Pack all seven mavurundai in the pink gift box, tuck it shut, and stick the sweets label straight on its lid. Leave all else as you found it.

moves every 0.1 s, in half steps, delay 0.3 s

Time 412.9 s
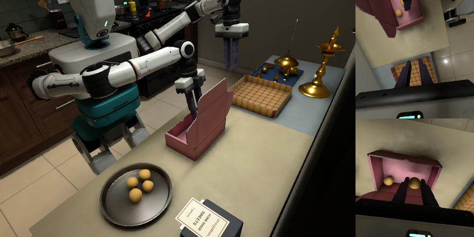C537 R518634425519597484563501578036e441575399 L553600465506599486435515575023e520557539

R508536493
R503512497500500500508
R501504498
hold
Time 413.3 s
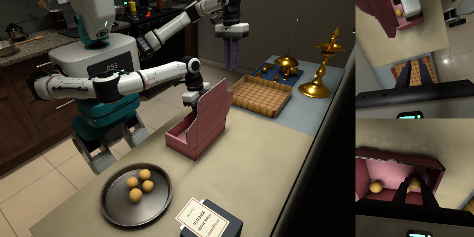C537 R523648424520597483563500577036e443582399 L553600464506599486436515575023e520557539

hold
hold
hold
hold
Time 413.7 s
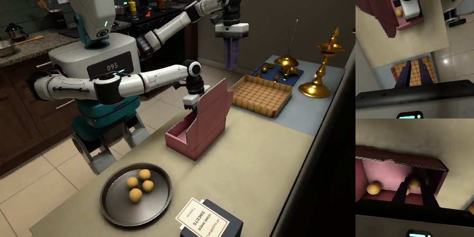C537 R523649424520597484563500577044e443583400 L553600464506599486435515575023e520557539

hold
R492456507
R480416510500500500505
R465414495500506500500
R454436470500514500500
R445466442500524500500
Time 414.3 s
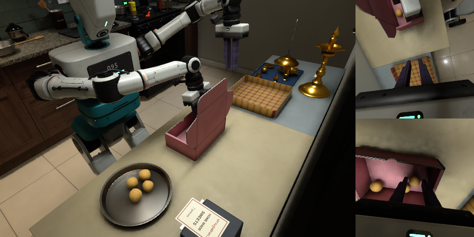C537 R521640425520596483563500577044e442577399 L553600464506599486435515575023e520557539

R439490423501530503500
R436500415501530503500
R436502415501530503500
R436502415499530502500
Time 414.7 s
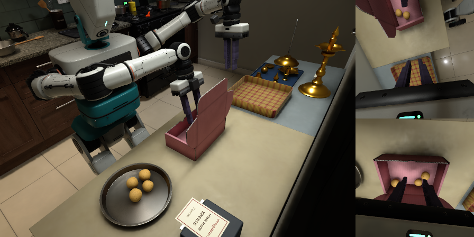C537 R509631414518596480575499566049e434572387 L553600464506599486435515575023e520557539

R436502415499530502500
R436502415502530501500
R437502416502532501500
R436502415499532502500
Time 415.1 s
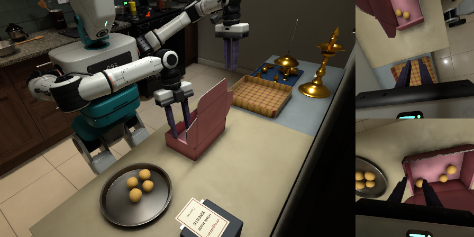C537 R495631395513596477588500547049e421571372 L553600464506599486435515575023e520557539

R435500417499530502500
R437500418499530502500
R437500416499530502500
R437500416499530502500
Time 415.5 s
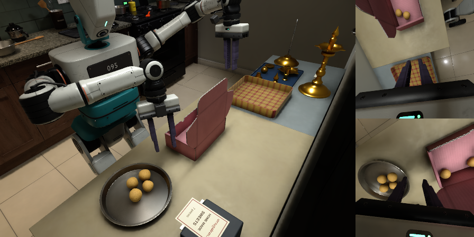C537 R480631376507597475597499525049e407572362 L553600464506599486435515575023e520557539

R437504418500530500500
R445522424500526500500
R457538436499520502500
R477528463499510502500
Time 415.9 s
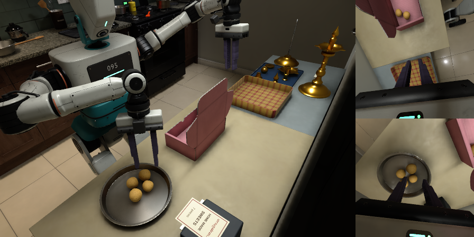C537 R466632358501597474600499502049e393574356 L553600464506599486435515575023e520557539

hold
hold
hold
R502530492
